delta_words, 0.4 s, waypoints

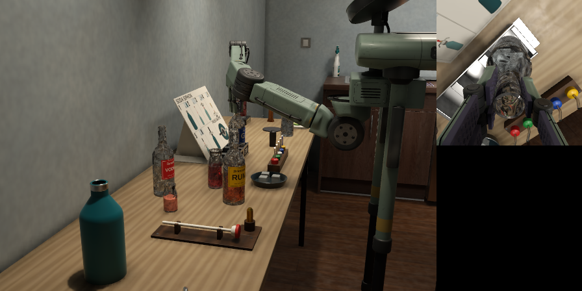R 79 345 1887, 0 100 0, 86 0 52, 26. Base. Camera 558, 0 26 97, 100 0 0

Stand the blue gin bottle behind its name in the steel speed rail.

R right 1 down 1 cw 1 open 12 B500500500
